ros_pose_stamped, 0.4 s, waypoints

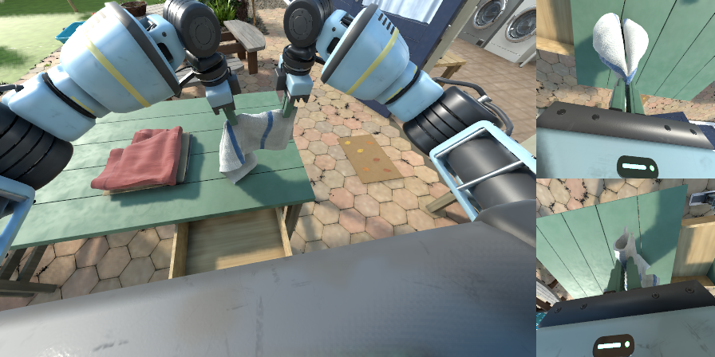R 593 -139 1038, 14 8 -99, -99 -5 -14, 6. L 583 10 1039, 14 -16 -98, 99 6 13, 5. Base. Head -10 55. Camera 167 -13 1340, 57 -10 -82, -17 -98 0
right_pose: {position: {x: 0.5925, y: -0.1390, z: 1.0385}, orientation: {x: -0.725, y: 0.684, z: -0.023, w: 0.077}}
right_gripper: {position: 0.0059}
left_pose: {position: {x: 0.5828, y: 0.0098, z: 1.0395}, orientation: {x: 0.684, y: 0.721, z: -0.013, w: 0.106}}
left_gripper: {position: 0.0047}
base: {forward: 0.0000, left: 0.0000, turn_left: 0.000}
head: {pan: -0.175, tilt: 0.959}

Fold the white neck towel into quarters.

right_pose: {position: {x: 0.5914, y: -0.1771, z: 1.0213}, orientation: {x: -0.725, y: 0.684, z: -0.024, w: 0.077}}
right_gripper: {position: 0.0071}
left_pose: {position: {x: 0.5817, y: -0.0280, z: 1.0209}, orientation: {x: 0.684, y: 0.718, z: -0.029, w: 0.126}}
left_gripper: {position: 0.0040}
base: {forward: -0.0002, left: 0.0002, turn_left: 0.000}
head: {pan: -0.173, tilt: 0.959}
